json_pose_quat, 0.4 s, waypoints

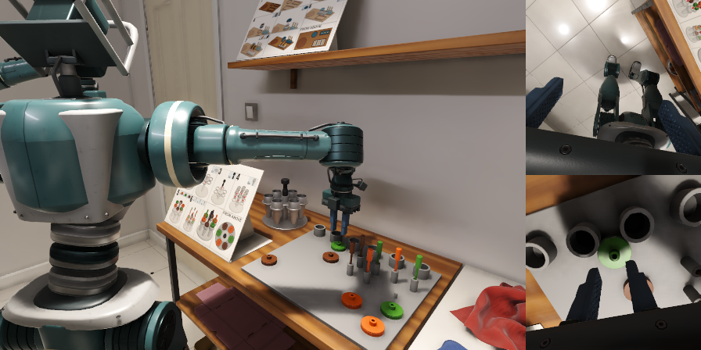R 326 -599 79, -1 0 -100, -71 -70 1, 29. L 309 170 389, 0 0 -100, 0 -100 0, 110. Base. Camera -552 -432 511, 96 8 -28, 8 -100 -1
{"right": {"position": [0.326, -0.599, 0.079], "rotation": [0.001, 0.923, -0.384, -0.005], "gripper": 0.029}, "left": {"position": [0.309, 0.170, 0.389], "rotation": [0.000, -1.000, 0.000, 0.001], "gripper": 0.110}, "base": [0.000, 0.000, 0.000]}

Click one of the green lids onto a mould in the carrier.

{"right": {"position": [0.325, -0.603, 0.034], "rotation": [0.000, 0.936, -0.353, 0.000]}}
